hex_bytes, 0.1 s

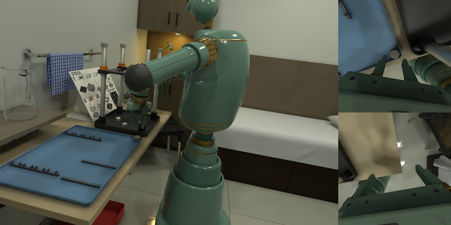R -12 332 1549, 0 100 0, 19 0 98, 110. L -105 394 1000, -1 100 0, 73 1 69, 41. Base. Camera 1231, 3 29 96, 99 -11 0

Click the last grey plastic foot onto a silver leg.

8008008008008008000007F47F68457F87E47E49FC800800800
